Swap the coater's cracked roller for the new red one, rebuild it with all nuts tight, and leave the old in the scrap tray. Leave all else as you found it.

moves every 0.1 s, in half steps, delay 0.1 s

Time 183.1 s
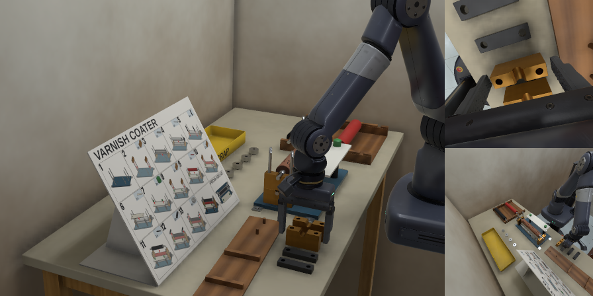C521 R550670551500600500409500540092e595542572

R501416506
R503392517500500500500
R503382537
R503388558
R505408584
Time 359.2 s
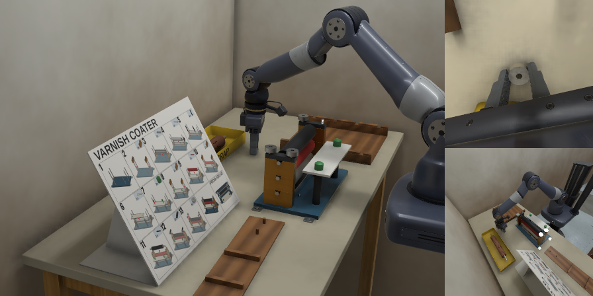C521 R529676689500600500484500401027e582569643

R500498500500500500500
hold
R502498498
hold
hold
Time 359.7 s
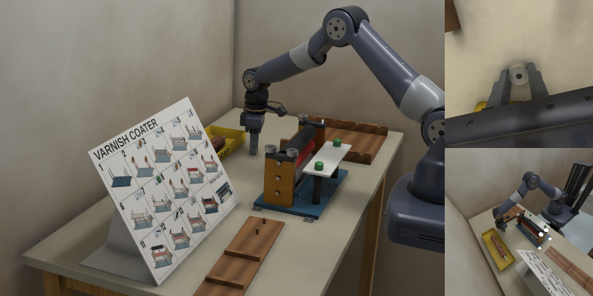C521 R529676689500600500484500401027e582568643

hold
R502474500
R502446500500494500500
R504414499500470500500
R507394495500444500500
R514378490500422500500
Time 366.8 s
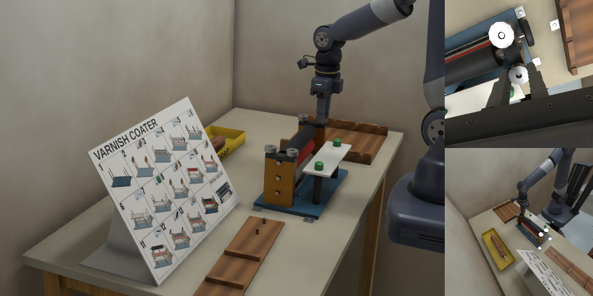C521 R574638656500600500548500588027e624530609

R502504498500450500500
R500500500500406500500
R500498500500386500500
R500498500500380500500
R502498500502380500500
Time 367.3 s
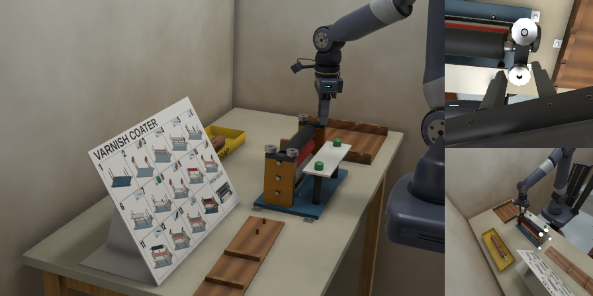C521 R574638656500600500481500598040e624530609

R500500500502378500500
R500500500500378500500
R500500500500380500500
R502500500502380500500
R502500500502380500500
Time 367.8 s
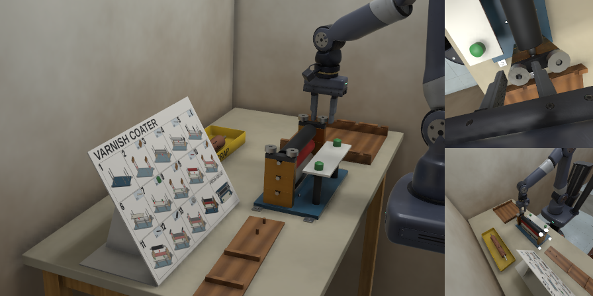C521 R574638656500600500406500535040e624530609

R502500500500378500500
R500500500500380500500
R500500500502380500500
R500500500502380500500
R502498500502378498500
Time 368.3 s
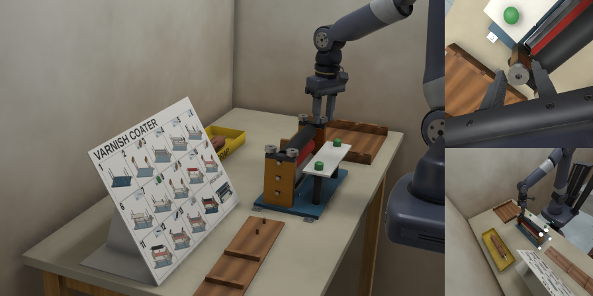C521 R574638656499600500427499431040e624530609

R502498500502378498500
R500500500500380500500
R500500500500382500500
R502500500502380500500
R502500500502380500500
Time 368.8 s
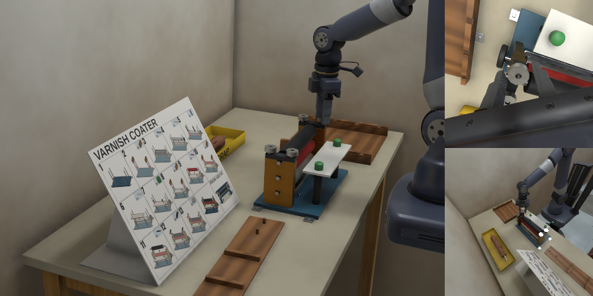C521 R574638656500600500531500405040e624530609

R500500500502382500500
R500500500502380500500
R500500500500378500500
R502498500500388498460
R502498500502432500500
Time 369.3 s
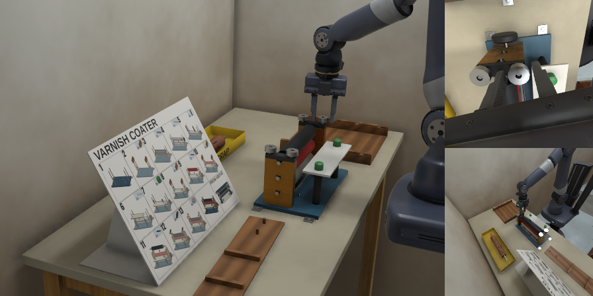C521 R574638656500600500599500488040e624530609

R500500498502474500500
hold
R500500500500508500500
R500500500498550502500
R500500500498596502500
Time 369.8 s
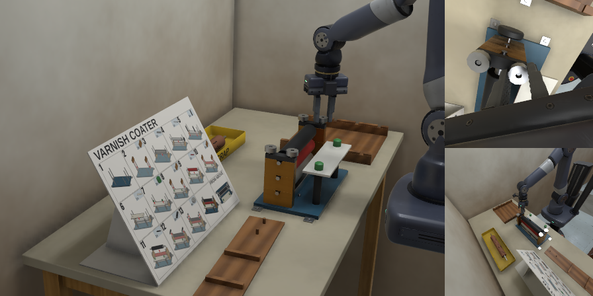C521 R574638656500600500599500517027e624530609

R500500500498618500500
R502500500498620500500
R502500500498620502500
R502500500498618500500
R502500500498618500500
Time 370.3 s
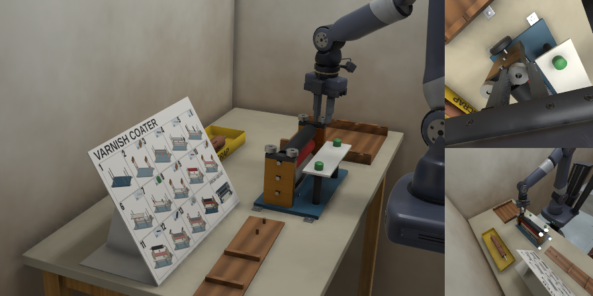C521 R574638656500600500566500425027e624530609

R502500500500620500500
R502500498498622500500
R502500498498622502500
R502500498498620502500
R502500498498620502500
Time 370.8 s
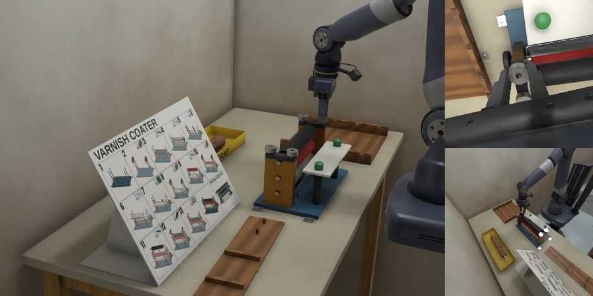C521 R574638656500600500461500408027e624530609

R502500498498620502500
R502500498498618502500
R500500498498622502500
R500500498498620502500
R500500498497620504500
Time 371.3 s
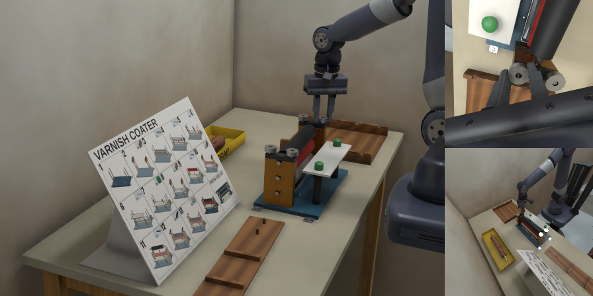C521 R574638656501600501400501495027e624530609

R500500498497620504500
R500500498497620504500
R500500498498622502500
R500500498500620502500
R500500498500620502500
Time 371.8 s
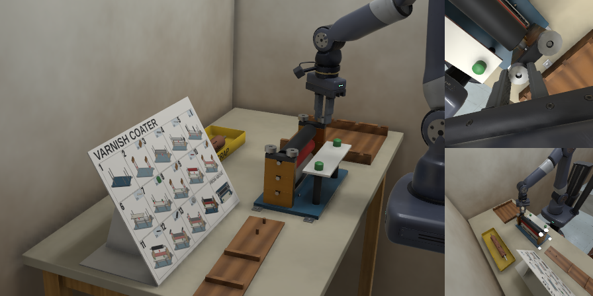C521 R574638656500600500453500588027e624530609

R498500498498620502500
R498500498500610502500
R500500500500570502500
hold
R500500500500504502500
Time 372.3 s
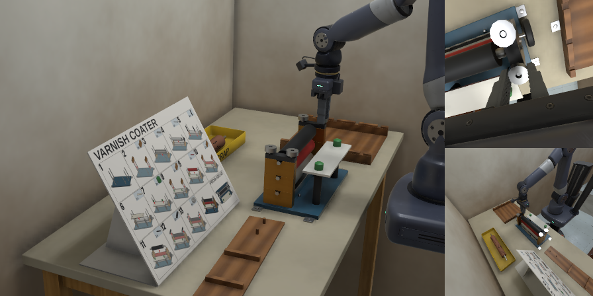C521 R574639656500600500547500588027e624530609

hold
R500500500500500502513
hold
hold
R500500500
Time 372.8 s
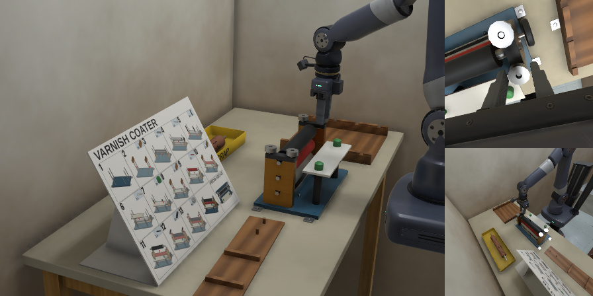C521 R574639656500600500547500588040e624530609

R500500500500492500500
R500500500500450500500
R500500500500406500500
R502498500502386500500
R502498500502380500500
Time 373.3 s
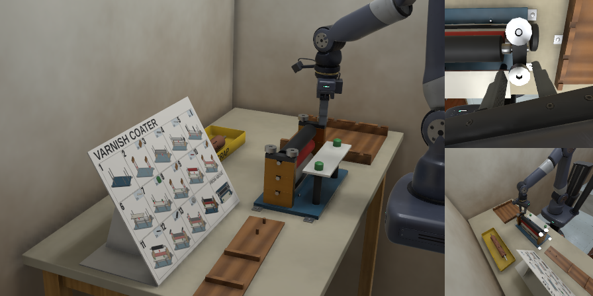C521 R574639656500600500492500600040e624530609

R500500500502378500500
R500500500500382498500
R500500500500382498500
R500500500500378500500
R502500498500382500500
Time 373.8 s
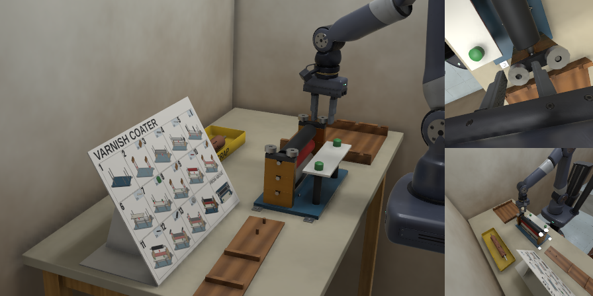C521 R574639656500600500411500545040e624530609

R502498500502382500500
R502498500502382500500
R502500500500380500500
R500500500500380500500
R500500500502380500500
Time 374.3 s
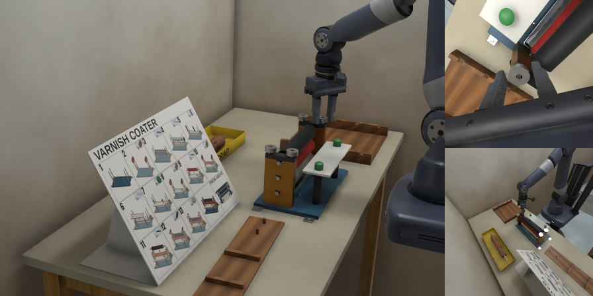C521 R574639656500600500420500439040e624530609

R500500500502380500500
R500500500502382500500
R500498500502380498500
R502498500502380498500
R502500500500382500500
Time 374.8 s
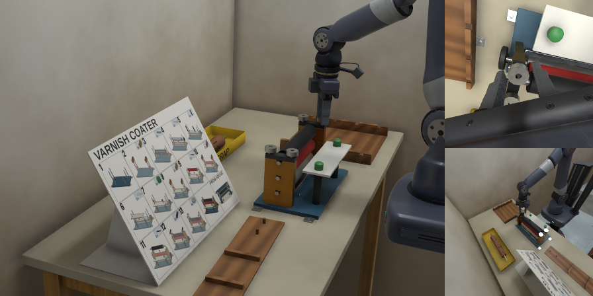C521 R574639656500600500521500402040e624530609

R502500500500382500500
R500500500502380500500
R500498500502380500500
R500500500500380500500
R502500500500388500460
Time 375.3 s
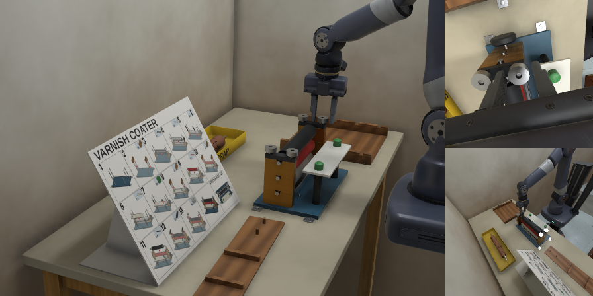C521 R574639656500600500597500477040e624530609

R502500500502432500500
R502498498502474500500
hold
hold
hold
R500498500500510500500
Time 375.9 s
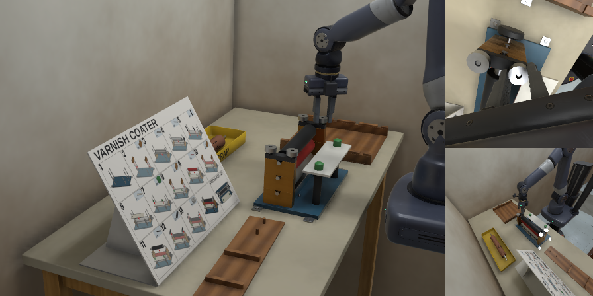C521 R574639656500600500598500519027e624530609

R500498500500550500500
R500500500498594500500
R500500500498614500500
R500500500498618500500
R502500500498622502500
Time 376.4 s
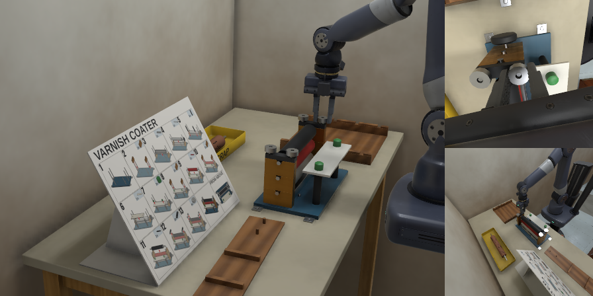C521 R574639656500600500592500462027e624530609

R502500500498620502500
R502500500498620500500
R502500498500622500500
R502500498498622500500
R502500498498620500500
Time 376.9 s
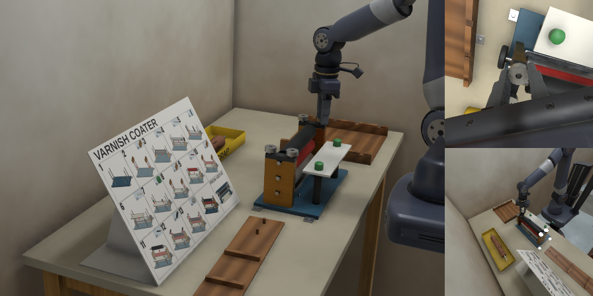C521 R574639656500600500493500400027e624530609

R502500498498618502500
R502500498498620502500
R502500498498620502500
R502500498498622502500
R500500498498622502500
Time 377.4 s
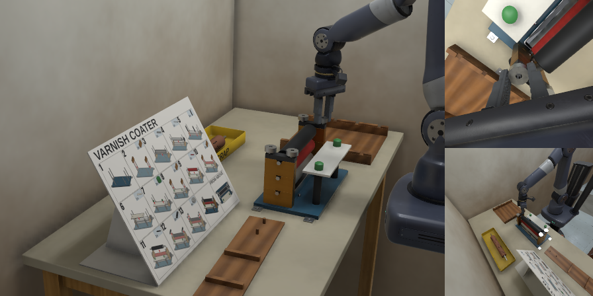C521 R574639656500600501412501452027e624530609

R500500498498622502500
R500500498497618504500
R500500498497620504500
R500500498497620504500
R500500498498620502500
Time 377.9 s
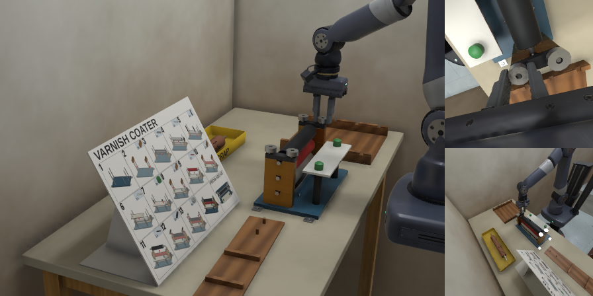C521 R574639656501600500419500559027e624530609

R500500498498620502500
R500500498500620502500
R500500498500618502500
R500500498500612502500
R500500500500570502500
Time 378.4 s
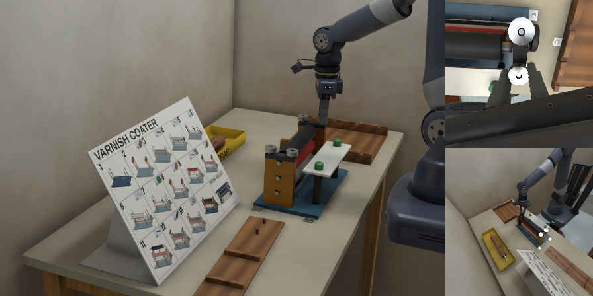C521 R574639656500600500518500598027e624530609

R500500500500526502500
hold
hold
R500500500500498502513
hold
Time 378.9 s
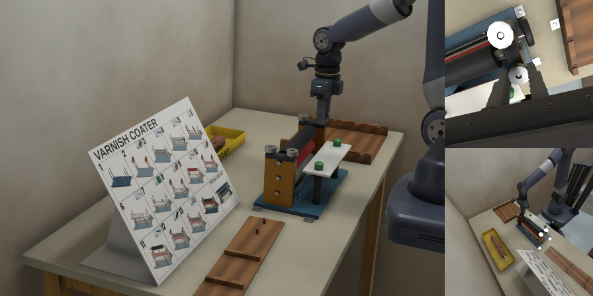C521 R574639656500600500548500588027e624530609

hold
R500498500
R500498500500492500500
R500498500500450500500
R502500500500406500500
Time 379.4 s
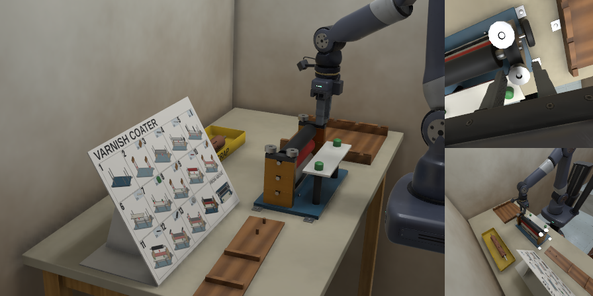C521 R574639656500600500545500589040e624530609

R502500500500384500500
R500500500502380500500
R500500500502382500500
R502500498502380498500
R502500500502380500500
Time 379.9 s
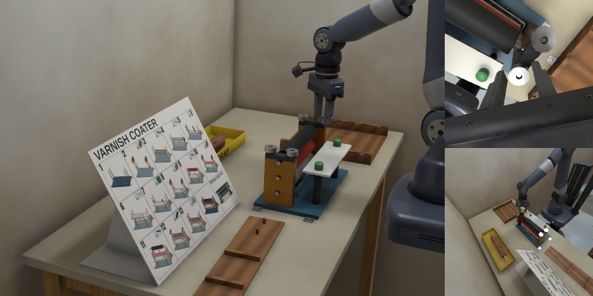C521 R574639656500600500449500586040e624530609

R500498500500380500500
R500498500500380500500
R500500500502382500500
R502500500502380500500
R502500500502378498500
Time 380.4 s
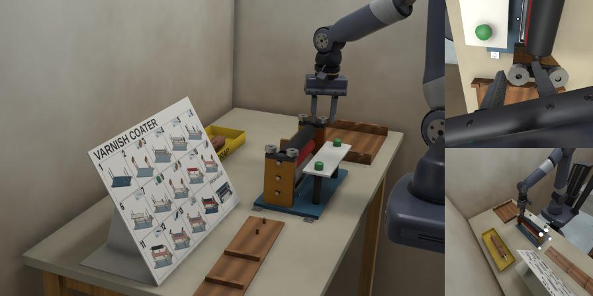C521 R574639656499600500400499491040e624530609

R500500500500380498500
R500500500500380500500
R500498500500380500500
R502498500502380500500
R502500500502380500500
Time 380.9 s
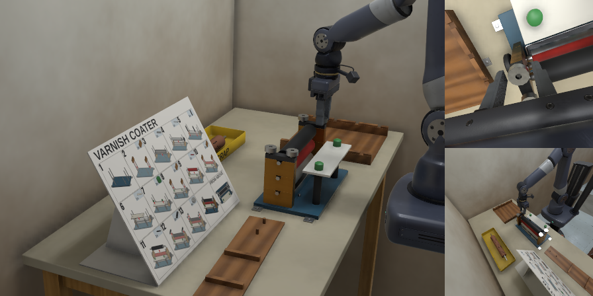C521 R574639656500600500465500406040e624530609

R502500500502380500500
R500500500502378500500
R500500500502380500500
R500500500500380498500
R502498500500380498500
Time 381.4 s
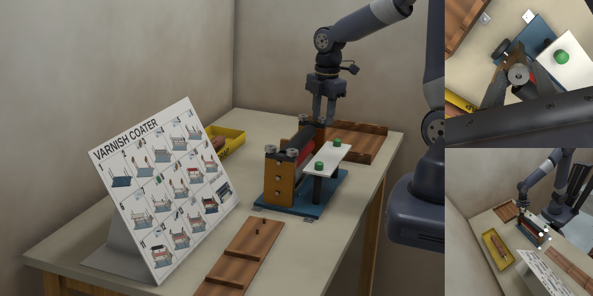C521 R574639656499600500577500436040e624530609

R500498500502378500500
R502500498502386500460
R502500498500428500500
R500500500500476500500
hold
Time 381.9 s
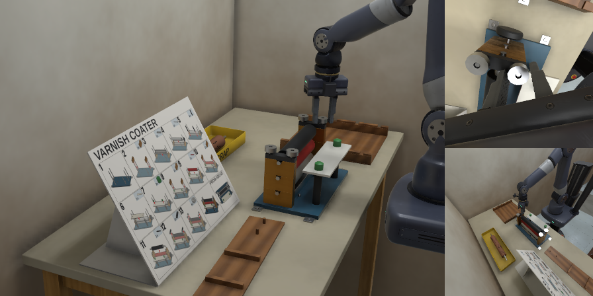C521 R574639656500600500599500517029e624530609

R500500500500508500500
R500500500500550500500
R500500500500596500500
R500500500500616502500
R502500500498618502500
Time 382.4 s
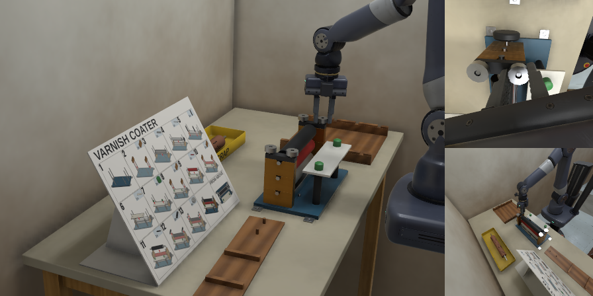C521 R574639656500600500598500482027e624530609

R502500500498620502500
R502500500498622502500
R502500500500622500500
R502500500498620500500
R502500498498620500500
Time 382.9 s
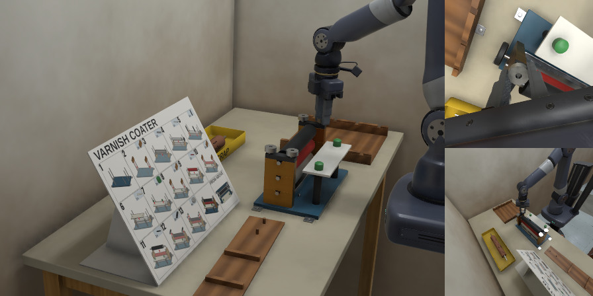C521 R574639656500600500527500404027e624530609

R502500498498622500500
R502500498498622502500
R502500498498622502500
R502500498498620502500
R502500498498622502500
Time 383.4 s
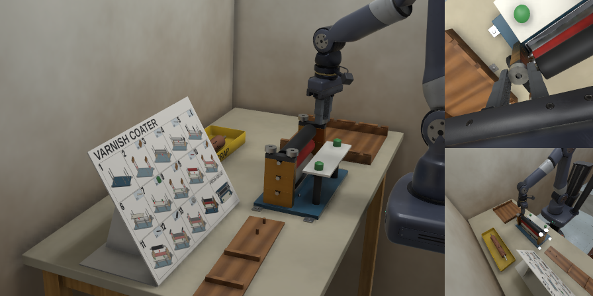C521 R574639656500600501418500443027e624530609

R500500498498620502500
R500500498498620502500
R500500498497620504500
R500500498497620504500
R500500498497618504500
